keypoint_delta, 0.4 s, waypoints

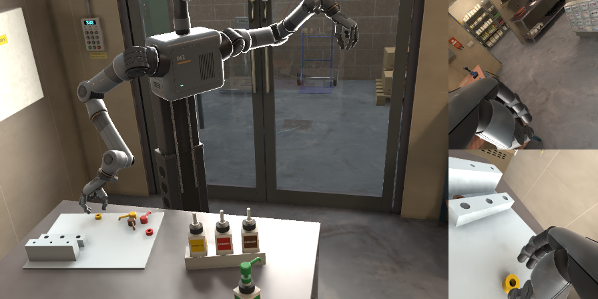R -584 978 1568, 0 100 -1, -98 0 -18, 42, tips 16 17 123, 26 76 124, 6 76 124, -13 40 67. L 464 475 1893, 0 100 0, -87 0 49, 5, tips 17 -36 124, 24 -57 125, 6 -57 125, -13 -40 67. Base. Camera 1906, -3 43 90, 100 7 0

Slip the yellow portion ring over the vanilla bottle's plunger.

R500534499494499502503499504t500500500i500500500m500500500r500500499 L500500500496500503504500498t500500500i500500500m500500500r500500500 B500500500
